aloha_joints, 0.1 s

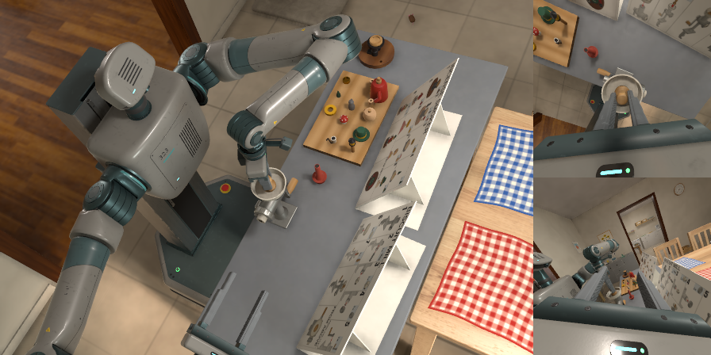R joints 113 73 -107 94 5 70 128, 543 -296 1189, -1 100 0, 84 1 -55, 70. L joints 108 19 -81 126 113 -92 139, 386 17 1007, -1 0 -100, 50 -86 -1, 26. Torso joints 594. Base. Camera 925 -473 2275, -37 34 -86, 87 46 -19
[1.889, 0.326, -1.410, 2.192, 1.975, -1.603, 2.427, 0.20, 1.980, 1.274, -1.873, 1.648, 0.091, 1.220, 2.234, 0.54, 0.594, 0.000, 0.000, 0.000]

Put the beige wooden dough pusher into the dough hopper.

[1.882, 0.326, -1.414, 2.198, 1.967, -1.598, 2.430, 0.00, 1.980, 1.274, -1.873, 1.648, 0.091, 1.220, 2.234, 0.54, 0.594, 0.000, 0.000, 0.000]
